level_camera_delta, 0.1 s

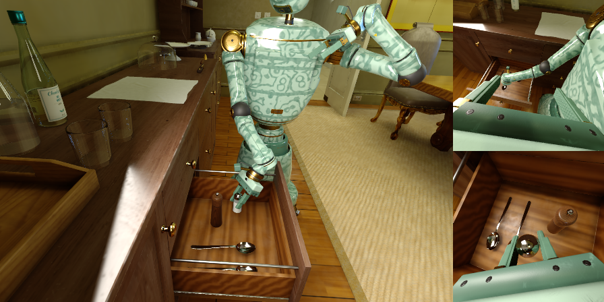R 66 640 719, -49 84 -24, -44 0 90, 37. L 347 105 945, -77 63 -11, -3 14 99, 110. Camera 833, 2 49 87, 100 -4 0

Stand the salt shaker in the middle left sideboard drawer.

R499521500500500500463 L500522496501500499500
